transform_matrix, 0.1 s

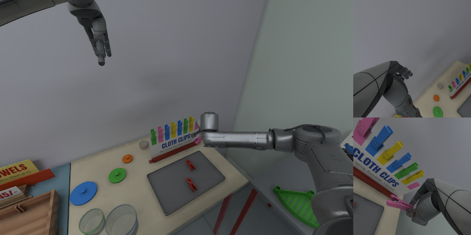R 703 -392 184, 6 -35 -93, 99 -6 9, 0, tips 17 41 132, 18 61 134, 7 48 67, -11 47 60. L 676 20 638, 0 0 -100, -100 0 0, 104, tips 9 10 133, 25 -112 135, 7 -113 135, -11 -113 131. Base. Camera 141 -31 737, 79 -27 -56, -32 -95 0
right matrix: 0.087 0.994 0.064 0.703 0.935 -0.059 -0.350 -0.392 -0.344 0.090 -0.935 0.184; gripper: 0.000; thumb: 0.017 0.041 0.132; index: 0.018 0.061 0.134; middle: 0.007 0.048 0.067; ring: -0.011 0.047 0.060
left matrix: 0.000 -1.000 -0.002 0.676 -1.000 0.000 0.003 0.020 -0.003 0.002 -1.000 0.638; gripper: 0.104; thumb: 0.009 0.010 0.133; index: 0.025 -0.112 0.135; middle: 0.007 -0.113 0.135; ring: -0.011 -0.113 0.131
base: 0.000 0.000 0.000

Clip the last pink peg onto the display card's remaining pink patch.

right matrix: 0.051 0.996 0.070 0.718 0.869 -0.010 -0.495 -0.393 -0.493 0.086 -0.866 0.213; thumb: 0.018 0.062 0.123; index: 0.021 0.038 0.123; middle: 0.007 0.049 0.067; ring: -0.011 0.047 0.059
left matrix: 0.000 -1.000 -0.002 0.676 -1.000 0.000 0.001 0.020 -0.001 0.002 -1.000 0.638
